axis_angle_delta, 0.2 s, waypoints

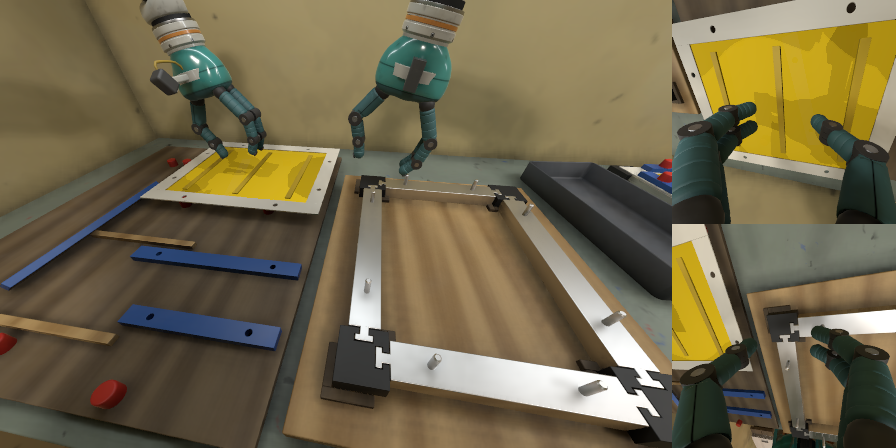R 540 11 91, 1 19 -98, -5 -98 -19, 59, tips 0 -39 146, 12 38 147, -12 38 147. L 553 277 78, -1 -25 -97, 5 97 -25, 60, tips 0 39 145, 12 -38 146, -12 -38 146. Base. Head 12 41. Camera 191 16 246, 74 15 -66, 20 -98 0

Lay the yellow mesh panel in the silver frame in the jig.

right position: 0.0 0.0 0.0; rotation: -0.96 0.25 0.08 0.2; gripper: 6.0; thumb: 0.0 -0.1 0.0; index: 0.0 0.1 0.0; middle: 0.0 0.1 0.0
left position: 0.0 0.1 0.0; rotation: -0.76 0.58 -0.30 0.1; gripper: 6.0; thumb: 0.0 0.0 0.0; index: 0.0 0.0 0.0; middle: 0.0 -0.1 0.0
base: 2.8 4.9 5.0
head: 0.1 -1.0
